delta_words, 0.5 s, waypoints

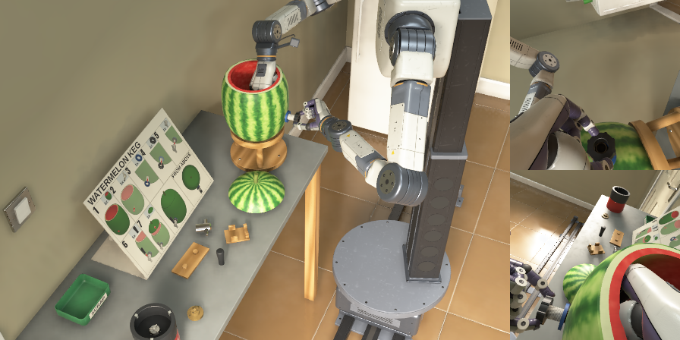R 2 1361 1652, 31 95 -9, -49 7 -87, 0, tips 6 37 123, 18 51 125, 6 45 63, -10 43 56, -21 42 51. L 72 1395 1622, -81 41 41, -39 14 -91, 19, tips 17 -23 124, 15 -69 125, 6 -45 63, -10 -43 56, -22 -42 51. Base. Camera 1593, -3 70 71, 100 5 0

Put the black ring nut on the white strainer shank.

R right 0 tipaway 0t504518493i502485494m500500500r499500500l500500500 L left 12 away 5 close 16t500482496i502516496m500501500r500500500l501500500 B500500500
